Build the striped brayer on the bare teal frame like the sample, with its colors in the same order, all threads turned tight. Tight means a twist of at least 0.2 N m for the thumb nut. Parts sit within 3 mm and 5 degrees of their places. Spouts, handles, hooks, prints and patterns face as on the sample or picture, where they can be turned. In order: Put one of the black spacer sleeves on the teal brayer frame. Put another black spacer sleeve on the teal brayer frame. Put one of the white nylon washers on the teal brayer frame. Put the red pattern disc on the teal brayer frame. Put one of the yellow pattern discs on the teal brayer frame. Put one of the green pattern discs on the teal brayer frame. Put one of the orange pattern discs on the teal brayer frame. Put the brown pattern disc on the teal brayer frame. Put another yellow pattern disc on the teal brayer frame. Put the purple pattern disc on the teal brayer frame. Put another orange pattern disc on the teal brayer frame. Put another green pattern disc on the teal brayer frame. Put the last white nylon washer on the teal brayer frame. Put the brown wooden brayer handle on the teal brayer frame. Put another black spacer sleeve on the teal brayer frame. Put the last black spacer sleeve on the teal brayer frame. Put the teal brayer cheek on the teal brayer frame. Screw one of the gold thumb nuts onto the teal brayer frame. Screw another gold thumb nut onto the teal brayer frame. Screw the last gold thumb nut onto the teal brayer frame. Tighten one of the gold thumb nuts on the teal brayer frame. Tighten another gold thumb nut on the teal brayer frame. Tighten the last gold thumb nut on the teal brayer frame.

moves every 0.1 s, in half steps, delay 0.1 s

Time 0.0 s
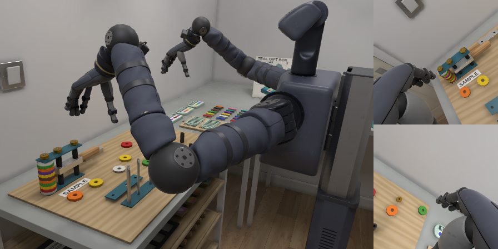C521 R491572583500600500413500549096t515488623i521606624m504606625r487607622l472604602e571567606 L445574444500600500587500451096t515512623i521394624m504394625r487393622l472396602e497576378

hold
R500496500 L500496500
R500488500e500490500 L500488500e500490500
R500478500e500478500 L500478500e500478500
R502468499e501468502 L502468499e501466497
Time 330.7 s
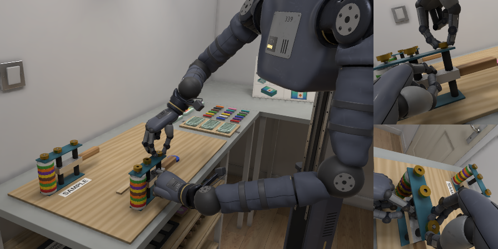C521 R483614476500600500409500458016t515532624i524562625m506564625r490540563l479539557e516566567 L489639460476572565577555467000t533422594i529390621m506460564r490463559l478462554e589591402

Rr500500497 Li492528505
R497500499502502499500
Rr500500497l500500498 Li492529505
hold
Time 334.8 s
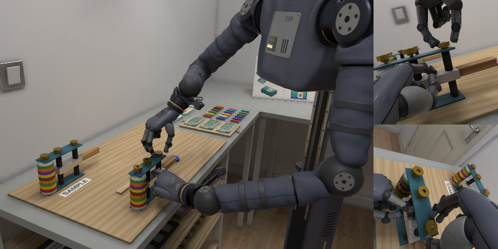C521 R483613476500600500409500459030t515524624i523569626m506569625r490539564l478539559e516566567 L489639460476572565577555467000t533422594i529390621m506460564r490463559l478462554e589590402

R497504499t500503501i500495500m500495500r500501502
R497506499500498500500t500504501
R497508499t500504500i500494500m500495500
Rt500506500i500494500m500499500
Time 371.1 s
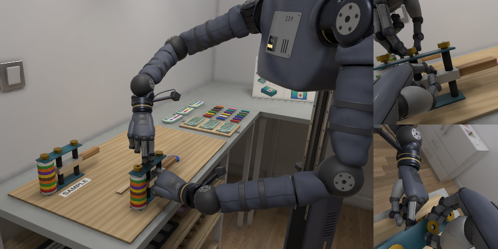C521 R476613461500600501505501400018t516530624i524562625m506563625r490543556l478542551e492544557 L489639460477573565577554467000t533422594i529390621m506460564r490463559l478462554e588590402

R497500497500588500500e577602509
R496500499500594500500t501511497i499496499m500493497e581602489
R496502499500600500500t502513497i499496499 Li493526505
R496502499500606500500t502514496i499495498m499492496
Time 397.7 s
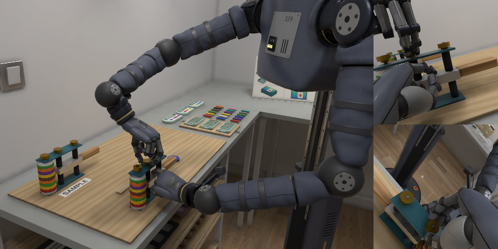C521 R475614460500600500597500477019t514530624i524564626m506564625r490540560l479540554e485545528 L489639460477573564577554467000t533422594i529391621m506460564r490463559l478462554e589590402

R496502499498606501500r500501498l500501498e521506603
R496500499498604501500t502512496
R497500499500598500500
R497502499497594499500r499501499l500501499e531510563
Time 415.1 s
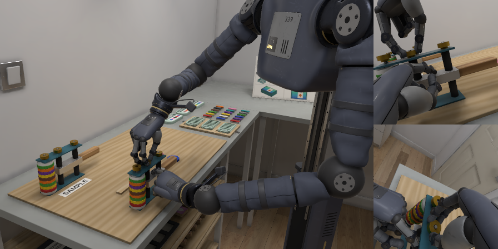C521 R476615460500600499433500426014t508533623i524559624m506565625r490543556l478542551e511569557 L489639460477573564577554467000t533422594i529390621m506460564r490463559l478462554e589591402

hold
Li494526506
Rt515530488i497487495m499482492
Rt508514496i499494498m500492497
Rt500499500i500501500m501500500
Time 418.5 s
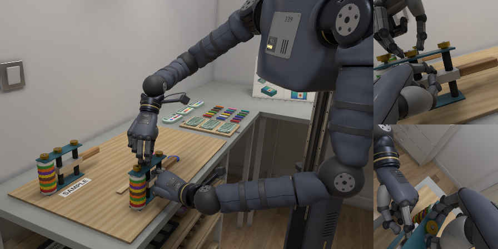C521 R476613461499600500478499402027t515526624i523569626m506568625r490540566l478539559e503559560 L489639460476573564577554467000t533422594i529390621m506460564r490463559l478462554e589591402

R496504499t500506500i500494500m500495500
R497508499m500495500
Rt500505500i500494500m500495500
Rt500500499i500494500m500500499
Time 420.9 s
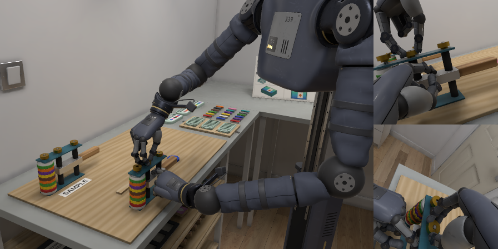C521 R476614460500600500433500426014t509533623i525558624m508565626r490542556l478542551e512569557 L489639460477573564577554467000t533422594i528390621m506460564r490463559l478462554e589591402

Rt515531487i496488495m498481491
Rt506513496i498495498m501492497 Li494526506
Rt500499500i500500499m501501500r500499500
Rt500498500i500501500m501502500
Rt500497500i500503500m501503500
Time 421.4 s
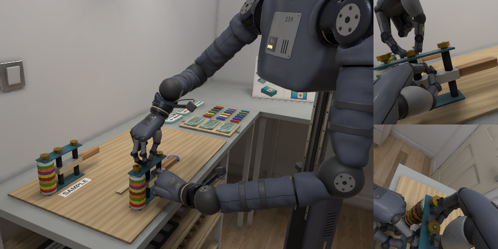C521 R476614460500600500433500426015t509532623i525559625m506565625r490543556l478542551e512569557 L489639460477573564577554467000t533422594i529390621m506460564r490463559l478462554e589591402

R494502502t500497500i500503500m501504500
R494502502t503493500i500508500m501506500r500499504l500499503 Li494527505
Rt505495501i499508501m500502500r500499503
Rt505497501i498507501m500499500r500499507l501498506
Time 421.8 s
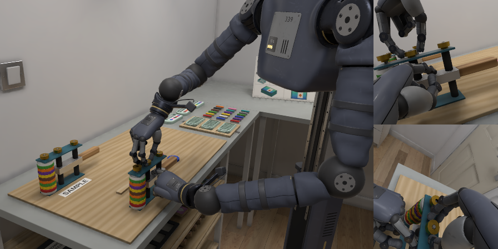C521 R476614461500600500432500426025t509527623i526565625m507570626r490541557l478542551e512569557 L489639460477573564577554467000t533422594i529390621m506460564r490463559l478462554e589591402

Ri498502501l500499503
Rt502500500i499499500r500500503 Li493526505
Rr500500502l500500502
Rt501500500r500500502
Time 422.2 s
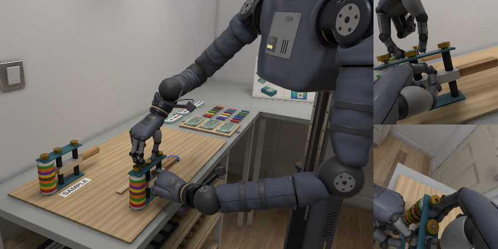C521 R476614461500600500432500426030t514524624i524569626m507569626r490540564l478540557e512569557 L489639460476573565577554467000t533422594i529390621m506460564r490463559l478462554e589591402

hold
Rr500500502l500500501
hold
Rl501500501
R497500499l501499501
R497492499
R497480497500498500500
R492472488500494500500
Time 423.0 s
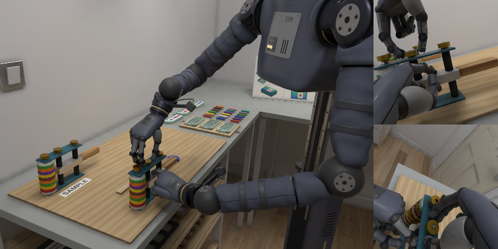C521 R476614460500600500432500426030t515524624i524569626m507569626r490540566l479539559e511569557 L489639460476573565577554467000t533422594i529390621m506460564r490463559l478462554e589591402

R488468477500488500500
R481472464500482500500
R478476455500476500500
R478486457500478500500
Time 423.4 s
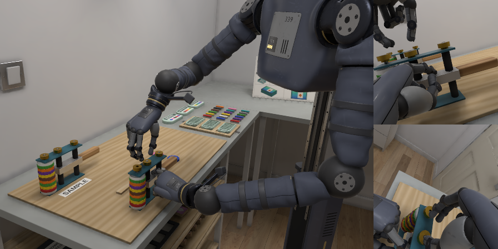C521 R474607456499600500439500421030t515524624i524569626m507569626r490540566l479539559e507567553 L489639460476573565577554467000t533422594i529390621m506460564r490463559l478462554e589591402

R482496468500484500500 Li493525505
R490508482499490498500e486492486
R495516491499494498500
R497514499500468500500
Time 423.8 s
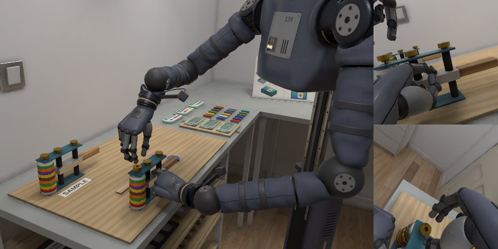C521 R471606449500600500449500414030t515524624i524569626m507569626r490540566l479539559e502564548 L489639460476573565577554467000t533422594i529390621m506460564r490463559l478462554e589591402

R498508501500430500500
R494502500500410500500 Li493525504
R494502500500406500500
R497500499499404498500
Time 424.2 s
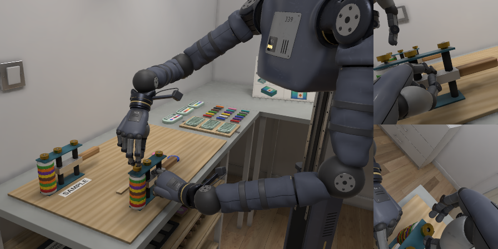C521 R471608449500600501488500401030t515524624i524569626m507569626r490540566l479539559e497558548 L489639460476573564577554467000t533422594i529390621m506460564r490463559l478462554e589591402

R497500499499400498500
R497500499500396500500 Li493526505
R497500499500394500500
R497500499500392500500
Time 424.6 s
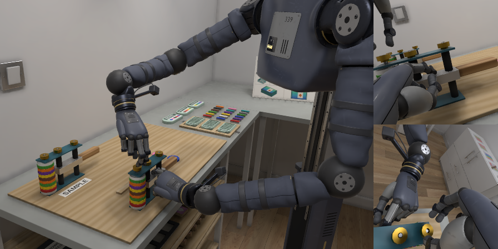C521 R470608449500600500557500418030t515524624i524569626m507569626r490540566l479539559e490553536 L489639460476573564577554467000t533422594i528390621m506460564r490463559l478462554e589591402

R497502499500392500500e480458390 Li494526505
R497502499502394499500
R496500499502394499500
R497502499501394502500
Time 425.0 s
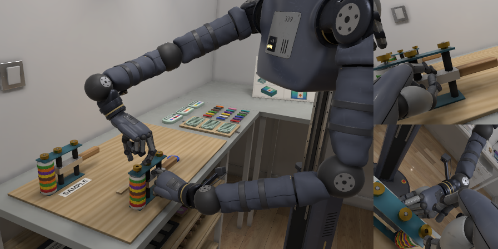C521 R470607449500600500598500482030t515524624i524569626m507569626r490540566l479539559e486545514 L489639460477573564577554467000t533422594i529390621m506460564r490463559l478462554e589590402

R497502499501392502500e511470418
R498502501503408501500
R496502501503450501500e504482469 Li493526506
R496502501500484500500
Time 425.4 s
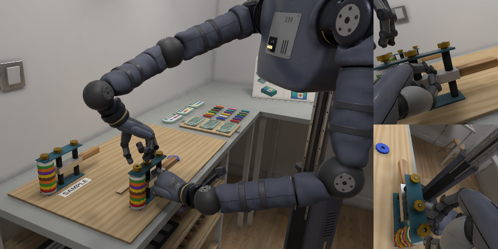C521 R471607449500600500585500553030t515524624i524569626m507569626r490540566l479539559e488540497 L489639460477573565577554467000t533422594i529390621m506460564r490463559l478462554e589591402

R496502501500498500500
hold
R496506499
R493514498
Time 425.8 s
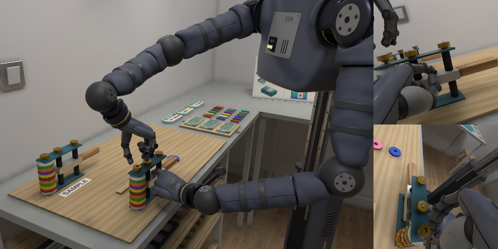C521 R470607449500600500581500559030t515524624i524569626m507569626r490540566l479539559e488538496 L489639460476573564577554467000t533422594i529390622m506460564r490463559l478462554e589591402

R491520499
R494522500 Li493526505
R494520502
R496518501
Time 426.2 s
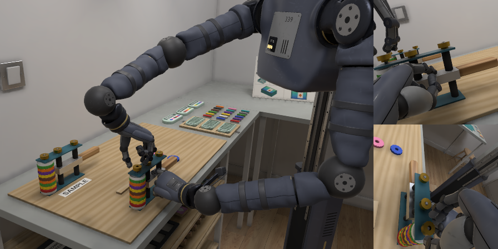C521 R470610449500600500581500559030t515524624i524569626m507569626r490540566l479539559e490540494 L489639460476573565577554467000t533422594i529390622m506460564r490463559l478462554e589591402

R497516499
R497510499
hold
hold
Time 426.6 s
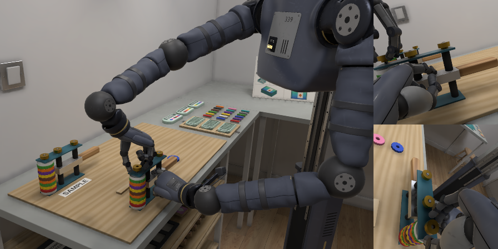C521 R470613449500600500581500559030t515524624i524569626m507569626r490540566l479539559e491541492 L489639460476573565577554467000t533422594i529390622m506460564r490463559l478462554e589591402

hold
R496500501t500504500i500495500m499494500
hold
R496500501500502500500t500504500i500494500m500494500 Li493526504
R497500499500506500500t500504500i500494500m500494500
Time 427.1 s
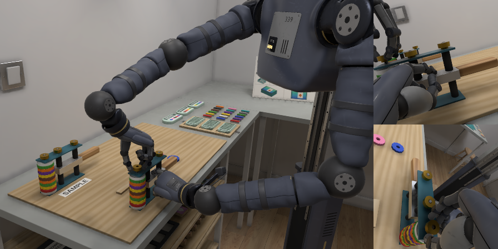C521 R469613449500600500581500559022t515527624i524565626m506565626r490540566l479539559e491541493 L489639460476573565577554467000t533422594i529390622m506460564r490463559l478462554e589591402

R497500499500518500500t500504500i500494500m500499499
R497502499499536498500t500502499i500498499m500497498
R496502499499566498500t501507498i499497498m500495497r500500498l500500499
R497502499500594500500t501509497i499496498m500493497r500500497l500500497e481518572
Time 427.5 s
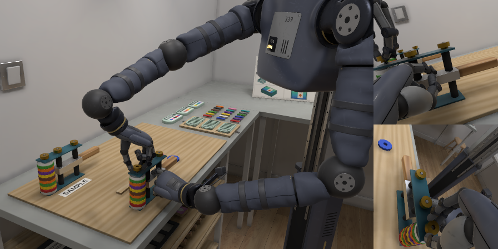C521 R470613449500600500588500547019t515529624i524562626m506564626r490540566l479539559e490541494 L489639460476573565577554467000t533422594i528391621m506460564r490463559l478462554e589591402

R497502499500606500500r500500497l501500497
R496502499498610501500t501509498i499494499m499492498r500500497
R496502499498610501500t501511497i499494498r500500497l501501497e494528623 Li494526505
R496500499498610501500t501512497i498493498m499491497r500500497
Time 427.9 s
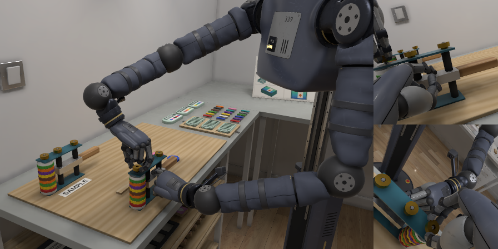C521 R470613449499600501594501466018t515530624i524562626m506564626r490540562l479539556e487547513 L489639460476573564577554467000t533422594i528391621m506460564r490463559l478462554e589591402

R496502499497610499500r500500497l500500498
R496502499497610499500r500500497l500500498 Li494525505
R496500499498600501500e519508589
R496502499498590501500
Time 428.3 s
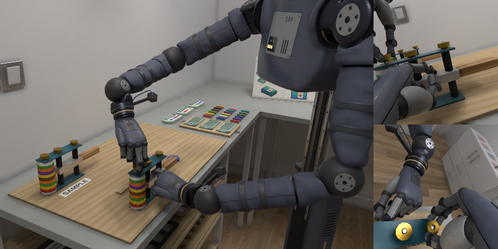C521 R470613449500600501542500409017t516530624i524562625m506563626r491540559l479540553e490552537 L489639460476573564577554467000t533422594i529390621m506460564r490463559l478462554e589591402

R496502499500584500500r499501498l500501499e520512550 Li494525506
R496502499500582500500
R496502499500582500500t499508498i499495499m500494498l500501499
R496502499500586500500r500502499l500501499
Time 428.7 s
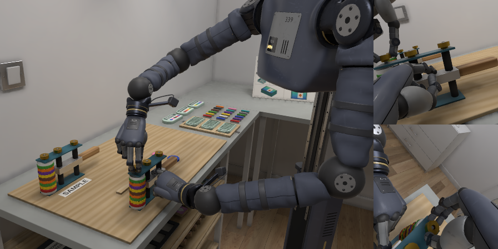C521 R470613449500600500482500402017t516530624i524561625m506563626r490541557l479541552e494554548 L489639460477573564577554467000t533422594i529390621m506460564r490463559l478462554e589591402

R494502500500592500500
R494500500501598502500
R494500502501606502500
R494502502501610502500
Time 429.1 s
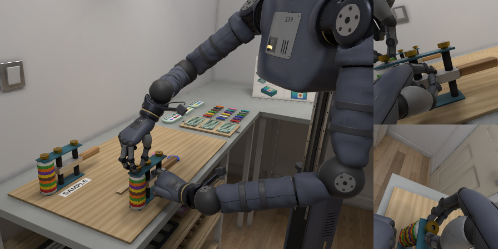C521 R470613449501600500424501435018t515530624i524562626m506563626r490542556l478541551e501564546 L489639460476573564577554467000t533422594i529390621m506460564r490463559l478462554e589591402

R494502502501610502500 Li493526505
R494500502501602502500
R496500501500582500500
R496500501502554499500e513508447 Li493526505
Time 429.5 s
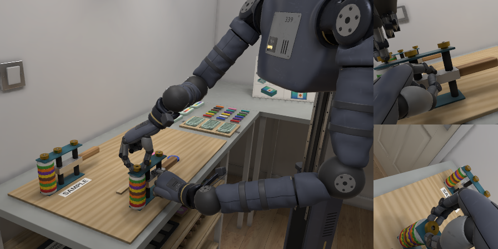C521 R470613449500600499400500505018t515529624i523561626m506563626r490542556l478541551e510576529 L489639460477573565577554467000t533422594i529390621m506460564r490463559l478462554e589591402

R497500503502524499500
hold
Rt500511497r500501499
Rt500512497i499495498
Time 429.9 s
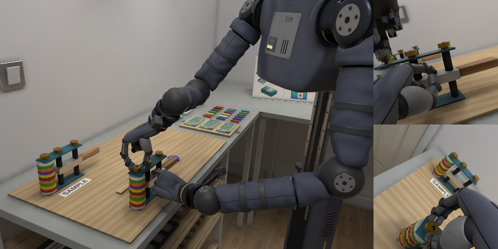C521 R469613449500600500403500522018t515529624i523561626m506563626r490542556l478541551e512577522 L489639460477573565577554467000t533422594i529390621m506460564r490463559l478462554e589591402

R498502501500500500500t500513496m500493497
Li493526504
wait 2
R498502501500500500500
hold
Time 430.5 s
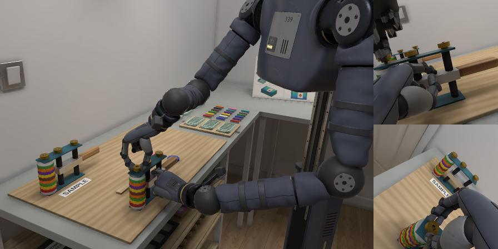C521 R469613449500600500403500523017t515529624i523561625m506563626r490543556l478541551e512577521 L489639460477573565577554467000t533422594i529391621m506460564r490463559l478462554e589591402

hold
Li493526505
Rt500509498i500496499m500494498
R496500501500496500500t500503499i500499499m500498499
R496498501502492499500t500499500i500501500m500501500
R496496501502480499500t500498500i499502500m500502500
R496494501500464500500t499497500i500503500m500504500
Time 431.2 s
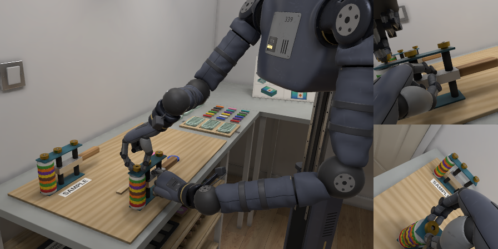C521 R469613449500600500402500520020t515528624i524562625m506563626r490543556l478541551e512577522 L489639460477573565577554467000t533422594i529390621m506460564r490463559l478462554e589591402

R496496501499434498500t499497500i500504500m500505500
R498500501499410498500t500497500e469468587
R498502501500398500500t500499500i500504500r500498502l500499501 Li493526506
R498502501500396500500r500499504l500499503
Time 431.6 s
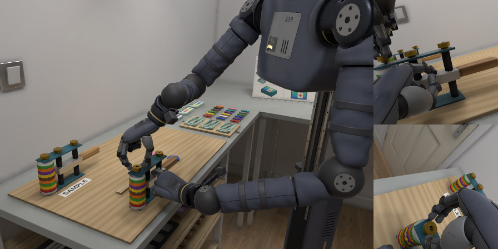C521 R469612449500600501403500476028t514524624i524566625m506568626r490543556l478541551e508573534 L489639460477573564577554467000t533422594i529390621m506460564r490463559l478462554e589591402

R499500498499394498500t500501500r500497505l501497504
R497500499497396499500r500499506l501499505
R496500499497404499500 Li493526505
R496500499499412498500r500500504l500500503
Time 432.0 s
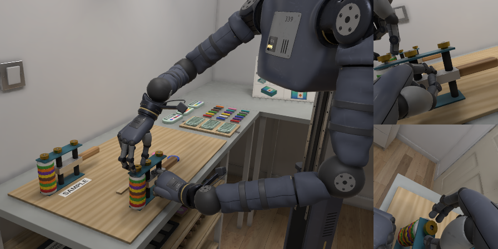C521 R470612449499600501446501416029t515525624i524568625m506569626r490540561l479539555e500562548 L489639460476573565577554467000t533422594i529390622m506460564r490463559l478462554e589591402

R497500499499416498500e458446489
R496502499499416498500r500500502l500500502
R495502498499414498500
R497500497499408498500
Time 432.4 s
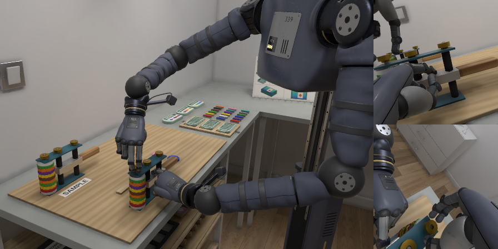C521 R469612449499600501506501400029t515525624i524569625m506569626r490540565l479539558e491551546 L489639460476573565577554467000t533422594i529390622m506460564r490463559l478462554e589591402

R497500499499400498500
R497500499499396498500
R497502497500394500500
R497502499500394500500e487470386
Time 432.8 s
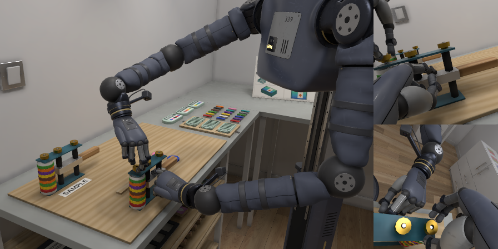C521 R469612449500600500569500428029t515525624i524569625m506569626r490540566l478539559e487549531 L489639460476573565577554467000t533422594i529390622m506460564r490463559l478462554e589591402

R497502499502396499500
R496500499503396501500 Li493525504
R498502501503394501500e515470393
R498502501503394501500
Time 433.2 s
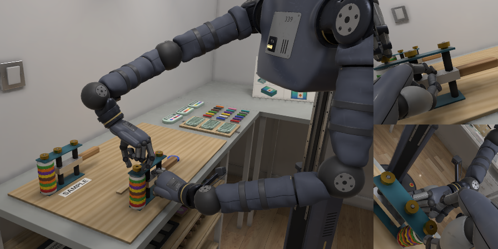C521 R469612449500600499600500496029t515525624i524569625m506569626r490540566l478539559e487544507 L489639460476573565577554467000t533422594i529390622m506460564r490463559l478462554e589591402

R496502499503402501500
R496502499503438501500
hold
R496504501500496500500
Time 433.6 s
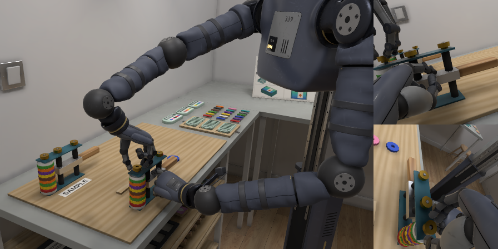C521 R470612449500600500582500557029t515525624i524569625m506569626r490540566l478539559e490540493 L489639460477573565577554467000t533422594i529390621m506460564r490463559l478462554e589591402

R496504501
hold
Rt500504500i500496500m500495499 Li494525505
R496506501m500494499
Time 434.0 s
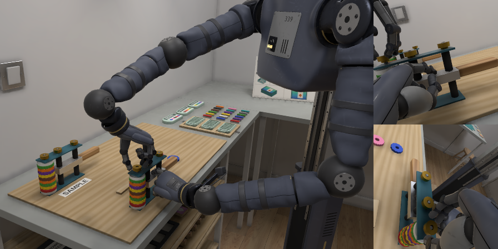C521 R469612449500600500581500558029t515525624i524568625m506569626r490540566l478539559e490540492 L489639460477573565577554467000t533422594i529390621m506460564r490463559l478462554e589591402

R496510501t500504500i500495500m500494500
R496510501500502500500t500504500i500495500m500495500
R497504499500506500500t500499500i500495500m500501500
R496502499500518500500t501500500i500499500m500498499 Li493525506
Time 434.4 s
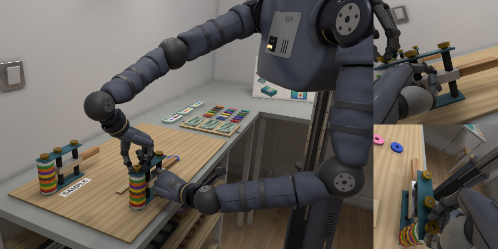C521 R469613449500600500582500557020t515529624i524563626m507564626r490540566l478539559e491540492 L489639460476573564577554467000t533422594i529390621m506460564r490463559l478462554e589591402

R496502499500536500500t501506498i499498499m500496498
R497502499500566500500t501511497i499496498m499493498r500500497l501500497
R497502499500590500500t500508498e479514573
R496502499498604501500t500508498r500500497
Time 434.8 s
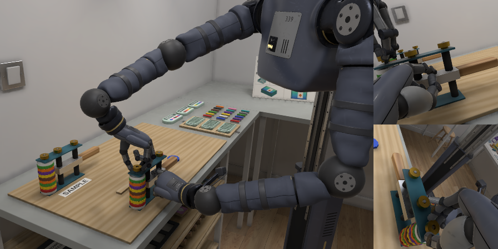C521 R469613449500600501597500525018t516530624i524562625m506564625r490540564l479539557e489542497 L489639460476573565577554467000t533422594i529390621m506460564r490463559l478462554e589591402

R496502499498608501500t500509498i499496499m500493498r500500497l500500498e480522611
R496502499497608499500t500510497i499495498m500492497l500500498
R496502499497606499500t500512497i499494498r500500497l500501498 Li494525505
R496502499498608501500m500491497r500500497l501501498e508518614
